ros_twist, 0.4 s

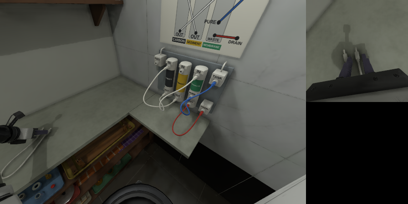R 768 436 39, 57 -20 -80, -32 -95 1, 30. Base. Head -19 41. Camera 250 -27 554, 72 -24 -66, -32 -95 0

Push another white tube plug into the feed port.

twist: {linear: {x: 0.002, y: 0.001, z: -0.008}, angular: {x: -0.01, y: 0.00, z: 0.01}}
gripper: {position: 0.030}
cmd_vel: {linear: {x: 0.000, y: 0.000}, angular: {z: 0.000}}
head: {pan: 0.00, tilt: 0.00}
